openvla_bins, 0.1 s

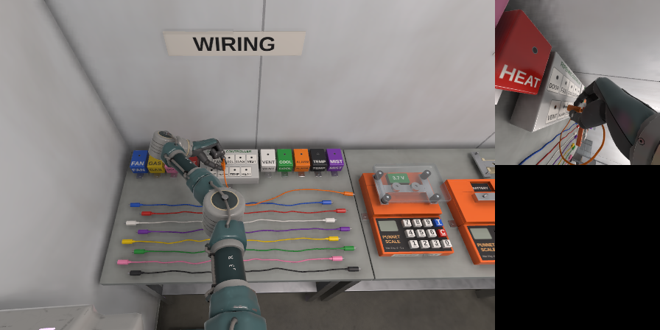R -89 -2 994, 64 67 37, 48 -73 49, 2, tips 17 35 124, 16 59 125, 7 45 63, -10 43 55, -22 42 51. Base. Camera 910, 1 -54 -84

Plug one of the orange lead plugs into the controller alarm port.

128 129 130 128 128 128 0 128 128 128 128 128 128 128 128 128 128 128 128 128 128 128 128 128 128
